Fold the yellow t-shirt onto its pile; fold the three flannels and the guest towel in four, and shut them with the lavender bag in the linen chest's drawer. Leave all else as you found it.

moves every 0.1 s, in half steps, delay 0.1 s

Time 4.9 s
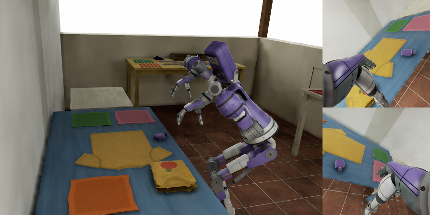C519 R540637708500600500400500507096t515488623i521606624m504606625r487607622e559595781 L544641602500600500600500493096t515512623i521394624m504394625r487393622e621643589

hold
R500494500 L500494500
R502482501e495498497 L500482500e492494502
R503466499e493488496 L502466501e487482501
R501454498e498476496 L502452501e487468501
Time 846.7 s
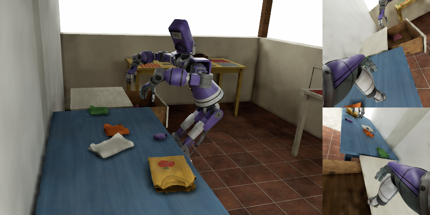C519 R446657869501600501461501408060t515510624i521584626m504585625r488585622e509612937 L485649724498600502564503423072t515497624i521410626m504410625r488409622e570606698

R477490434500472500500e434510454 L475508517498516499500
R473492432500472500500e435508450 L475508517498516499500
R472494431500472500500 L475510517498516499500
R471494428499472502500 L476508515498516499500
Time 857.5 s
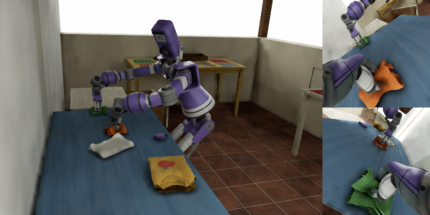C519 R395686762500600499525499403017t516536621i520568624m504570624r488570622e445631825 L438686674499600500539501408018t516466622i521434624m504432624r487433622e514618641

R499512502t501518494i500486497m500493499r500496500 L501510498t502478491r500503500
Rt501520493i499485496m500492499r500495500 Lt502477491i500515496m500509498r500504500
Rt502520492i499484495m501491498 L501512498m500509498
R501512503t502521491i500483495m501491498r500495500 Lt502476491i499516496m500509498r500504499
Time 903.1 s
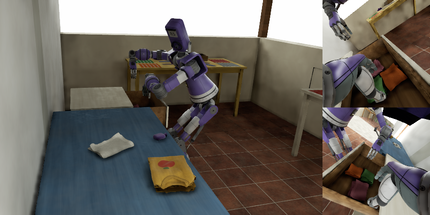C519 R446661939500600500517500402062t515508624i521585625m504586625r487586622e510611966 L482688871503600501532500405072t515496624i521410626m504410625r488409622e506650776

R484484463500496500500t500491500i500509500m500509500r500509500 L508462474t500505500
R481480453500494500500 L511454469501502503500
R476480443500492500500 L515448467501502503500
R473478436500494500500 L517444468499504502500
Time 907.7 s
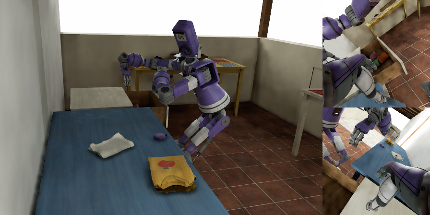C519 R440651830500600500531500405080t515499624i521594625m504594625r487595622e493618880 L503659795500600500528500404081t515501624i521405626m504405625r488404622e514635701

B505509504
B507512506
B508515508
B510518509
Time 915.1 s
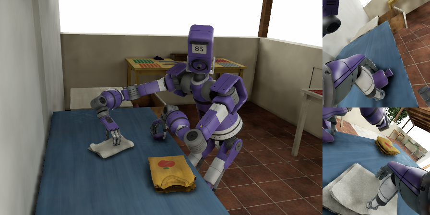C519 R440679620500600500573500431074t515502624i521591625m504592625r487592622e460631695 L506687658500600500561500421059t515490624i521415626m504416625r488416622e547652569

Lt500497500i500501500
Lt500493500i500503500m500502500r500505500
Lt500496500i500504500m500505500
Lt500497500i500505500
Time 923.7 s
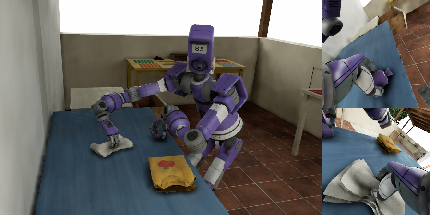C519 R440686620500600500573500431018t516533623i521566625m504566625r488565622e461634694 L507686658500600500561500421046t515483624i521422626m504422625r487423622e547652569

hold
R499504504 L498494499
R499496504 L498490499
R499492502 L500484500
R499488502t502527489 L501478498
R502484501 L499472497
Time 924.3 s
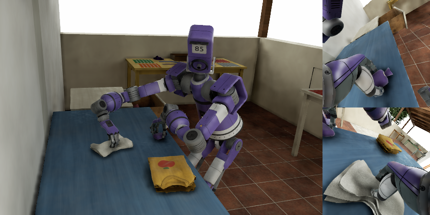C519 R440684620500600500573500431017t516534623i520566625m504565625r488564621e460633694 L507684658500600500561500421046t515483624i521422626m504422625r487423622e546651569

R502480501i500482494m500491497 L499470497
R500478500 L501470496
R499478502 L500468493
R501478503t502527489 L502470487500498500500e494478487
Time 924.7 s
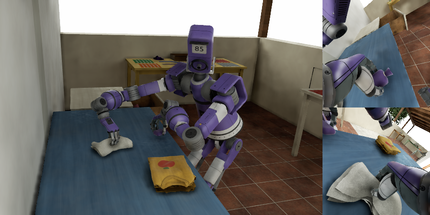C519 R440680621500600500573501431016t516534623i521566625m504565625r488564621e460632695 L507678657500600500561500421046t515483624i521422626m504422625r487423622e544648568

R502476504 L503468478500494500500
R504474505 L506470466500490500500
R504474505i499481494m501490497 L508470452500488500500
R506474506499502497500 L511470440500484500500t499487498i499507499m501505498r501502500
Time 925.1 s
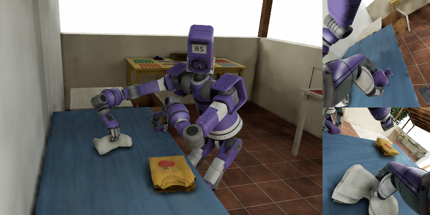C519 R441675622499600500573501431016t516535623i521566625m504565625r488563621e459630697 L507671651500600500565500424046t515483624i521422626m504422625r487423622e546644563

R507474507 L513468427498480499500
R506472509500502500500t502528488 L515468416498476499500
R505472511i499481493m500490496 L515470412500476500500
R507472512500502500500 L516472407500474500500
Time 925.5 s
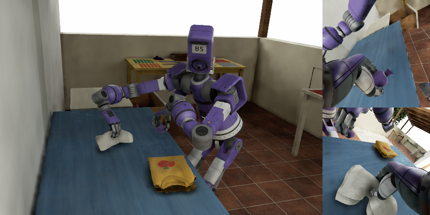C519 R442669623500600500572500430016t516534623i521565626m504565625r488563621e459628700 L510664635500600500576500435045t515483624i520422625m504422625r488423622e558639552

R508474510 L514474413500476500500
R504480508501502498500 L510480430498480499500
R504486505 L505486448499486497500
R502494504500502500500 L502492472
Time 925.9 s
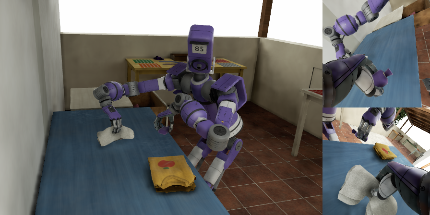C519 R443665625500600500571500430016t516534623i520565626m503565625r488563621e459627701 L512660620500600500585500447045t515483624i520422625m504422625r488423622e569635545

L499498490500498500500
hold
hold
hold
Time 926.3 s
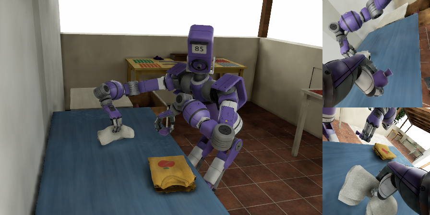C519 R443664625500600501571500429016t515534623i520565626m503565625r488563621e459627702 L513659616500600500586500450045t515483624i520422625m504422625r488423622e573634544

hold
hold
hold
hold
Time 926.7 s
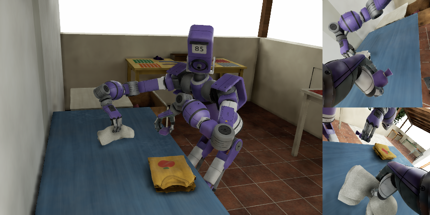C519 R443664625500600501571500429016t515534623i520565626m503565625r488563621e459627702 L513659616500600500586500450045t515483624i520422625m504422625r488423622e572634544

R503496502 L504496491
R508490503500502500500 L508492481500504500500
R511484505500504500500 L513490470500506500500
R514482507498504499500e501488520 L517488461500508500500e551474481
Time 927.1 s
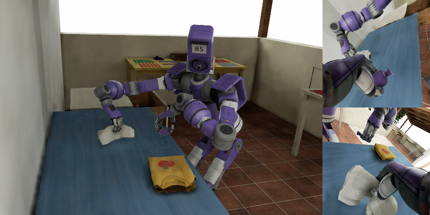C519 R444663626500600501570500429016t515534623i520565626m503565625r488563621e459626704 L514658614500600500585500448045t515483624i520422625m504422625r488423622e577632542

R519480511498504499500 L518486452500508500500
R523480513500504500500 L518486447500510500500t501487498i500506499
R524484514500506500500 L522486445500510500500
R524488514500506500500 L522488445500510500500
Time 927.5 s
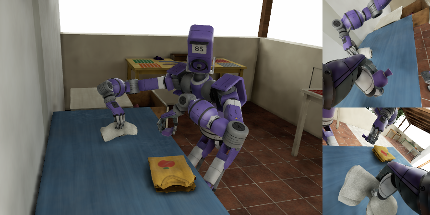C519 R449659628500600500568500427016t515534623i520565626m503565625r488563621e460624709 L517655603500600500582500443045t515483624i520422625m504422625r488423622e590626539

R527490513498506499500 L522490445500510500500
R529492514498506499500 L522490445498510499500
R532496517501506498500 L522492445498508499500
R534496518501506498500 L522492445500508500500
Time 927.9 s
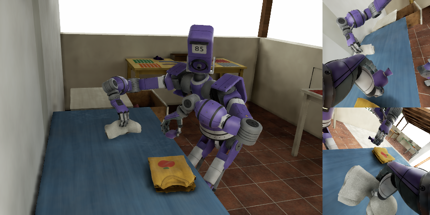C519 R454657631500600500565500424016t515534623i520565625m504565625r488563621e461624715 L522652591500600500577500437045t516483624i520422625m504422624r488423622e603622538

R531496515500506500500 L522494449500508500500
R529498514500506500500 L518494454500508500500
R524500511 L514496464
R516498508498502499500 L509498475500504500500
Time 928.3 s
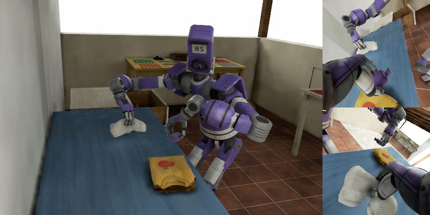C519 R461656634500600500562500421016t514534624i520565625m504565625r488563621e463623720 L526651581499600500574501433045t516483624i520422625m504422624r488423622e611619540

R509498504 L506500487498502499500
hold
hold
hold
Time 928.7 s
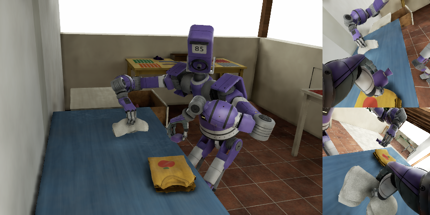C519 R463656635500600500562500421016t514534624i520565625m504565625r488563621e464623721 L527651579500600499573500432045t516483624i520422625m504422624r488423622e612619540

hold
hold
R500500500500502500500 B499498499
B497495497
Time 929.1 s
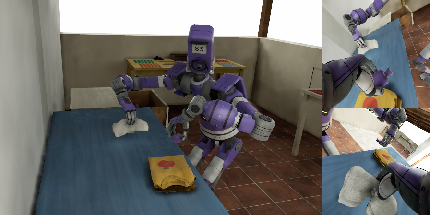C519 R463656635500600500562500421016t514534624i520565625m504565625r488563621e464623722 L527651579500600499573500432045t516483624i520422625m504422624r488423622e612619540

B495492496
B493489494
B492486493
R499500502 B490483492
